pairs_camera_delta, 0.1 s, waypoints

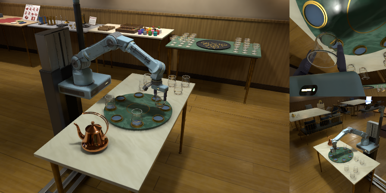R 73 -3 1472, 0 88 47, -79 -29 54, 61. Base. Camera 827, 0 -88 -47

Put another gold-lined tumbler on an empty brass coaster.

position x=-13 y=+38 z=-56 rotation rx=+0.4 ry=-0.1 rz=-0.1 grip=-8 | base forward=+0 left=+0 turn_left=+0.0
